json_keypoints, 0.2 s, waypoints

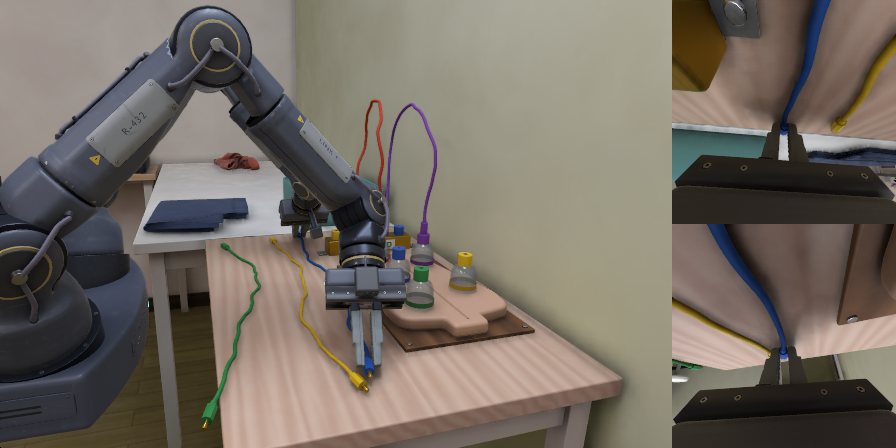R 489 -286 22, -15 -67 -73, 97 -23 1, 11. L 518 313 20, 1 69 -73, -100 1 -1, 11. Base. Camera 291 -810 363, 27 93 -27, 96 -27 1
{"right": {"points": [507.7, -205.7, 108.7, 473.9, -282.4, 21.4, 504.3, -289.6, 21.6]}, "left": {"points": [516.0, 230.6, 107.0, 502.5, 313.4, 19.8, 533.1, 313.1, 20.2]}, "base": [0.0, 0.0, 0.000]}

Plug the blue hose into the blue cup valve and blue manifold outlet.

{"right": {"points": [505.8, -212.2, 139.9, 480.6, -281.1, 44.4, 500.0, -286.1, 45.0]}, "left": {"points": [516.5, 237.9, 137.9, 508.9, 311.1, 42.6, 529.1, 311.5, 43.4]}, "base": [0.1, 0.0, 0.000]}
